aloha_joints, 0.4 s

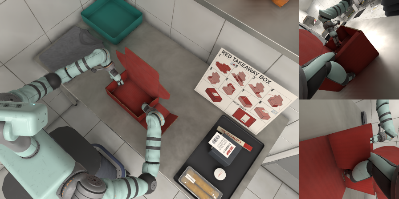R joints 35 31 -27 94 75 -68 -49, 543 -115 18, 53 0 -85, 1 100 0, 0, tips 13 39 101, 17 49 105, 4 47 104. L joints 47 27 -22 71 105 -99 -35, 535 130 22, 2 -5 -100, 0 100 -5, 3, tips 13 -33 102, 19 -48 104, 4 -49 103. Torso joints 240. Base. Camera 188 -396 1185, 31 25 -92, 65 -76 1
[0.822, 0.473, -0.380, 1.247, 1.828, -1.736, -0.619, 0.04, 0.013, -0.033, 0.102, 0.019, -0.048, 0.104, 0.004, -0.049, 0.103, 0.602, 0.543, -0.468, 1.644, 1.313, -1.192, -0.849, 0.00, 0.013, 0.039, 0.101, 0.017, 0.049, 0.105, 0.004, 0.047, 0.104, 0.240, 0.000, 0.000, 0.000]

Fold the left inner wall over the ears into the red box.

[0.815, 0.447, -0.380, 1.185, 1.811, -1.716, -0.675, 0.01, 0.014, -0.041, 0.100, 0.018, -0.042, 0.102, 0.003, -0.051, 0.104, 0.586, 0.535, -0.466, 1.640, 1.287, -1.161, -0.883, 0.00, 0.016, 0.057, 0.091, 0.016, 0.032, 0.097, 0.004, 0.041, 0.101, 0.239, 0.000, 0.000, 0.000]
